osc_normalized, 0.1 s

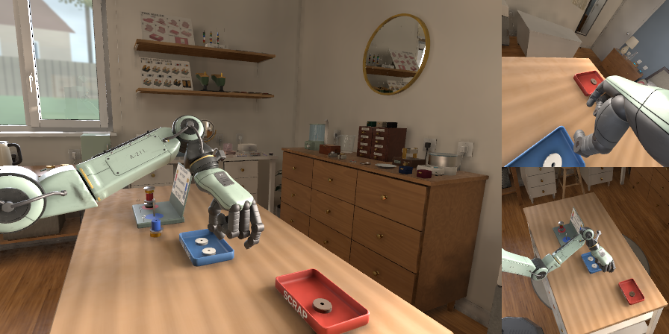R 665 293 65, 1 0 -100, 80 -60 1, 38, tips 20 17 139, 20 96 139, 8 53 90, -13 49 80. Base. Camera 698 -331 345, 0 98 -18, 100 0 2

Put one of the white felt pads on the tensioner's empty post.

[-0.098, 0.084, -0.005, -0.001, 0.001, -0.005, 0.34, 0.000, 0.000, 0.000, 0.000, 0.000, 0.000, 0.000, 0.000, 0.000, 0.000, 0.000, 0.000, 0.000, 0.000, 0.000]
